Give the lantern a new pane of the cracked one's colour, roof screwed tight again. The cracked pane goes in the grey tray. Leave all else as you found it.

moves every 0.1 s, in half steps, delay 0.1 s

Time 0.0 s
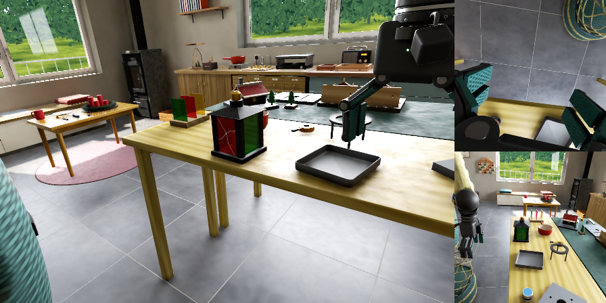C522 R556533331501600500429500570112e447425344

hold
R500494500
R500482500e500482500
R498466499e500464500
R497452501e498454499
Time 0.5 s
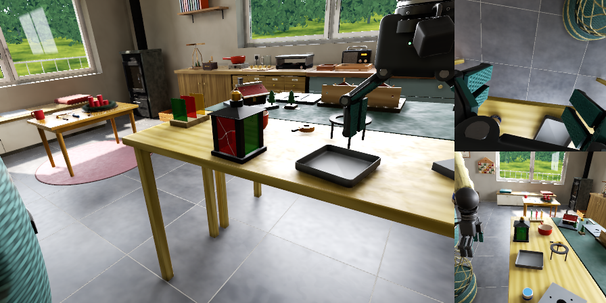C522 R556530331501600500429500570112e447424344

R499448502e496456499
R500452500e498458499
R500456500e500458500
R500458500e500458500
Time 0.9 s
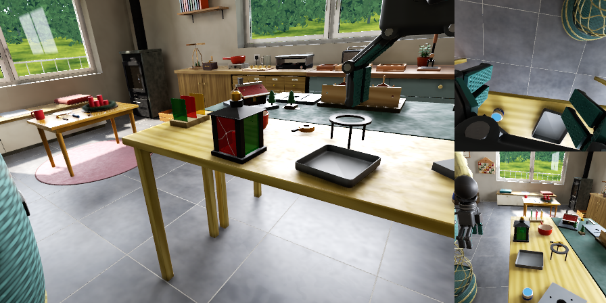C522 R556519331501600500429501570112e446414344

R500462500e502460501
R498474499e506462502
hold
hold
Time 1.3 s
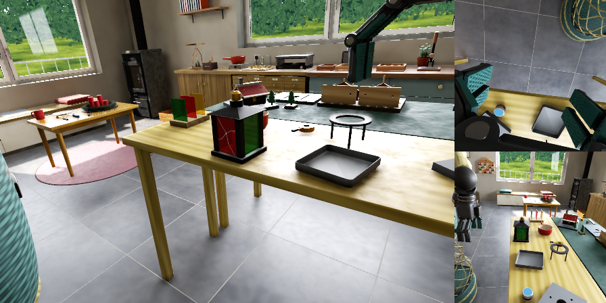C522 R556512331501600500429501570112e447405344

hold
hold
hold
hold
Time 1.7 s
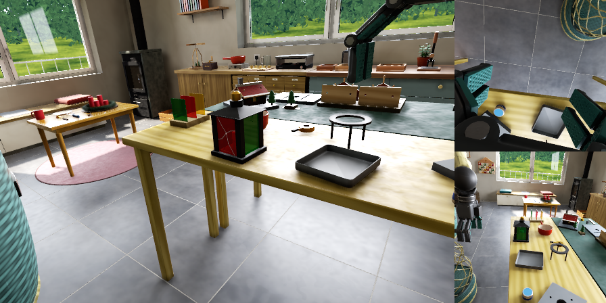C522 R556513331501600500429500570112e447405344

Re503488473
Re507478449
Re507476448
hold
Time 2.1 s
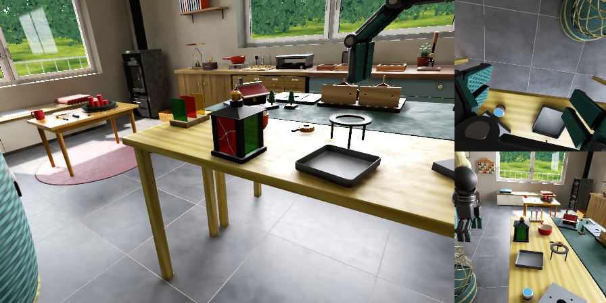C522 R556513331501600500429500570112e448403339

hold
hold
hold
hold
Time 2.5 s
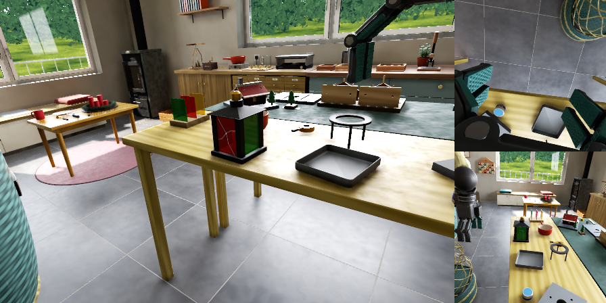C522 R556513331501600500429500570112e448401336

B500500504
B500500516
B500500532
R500500506 B500500547
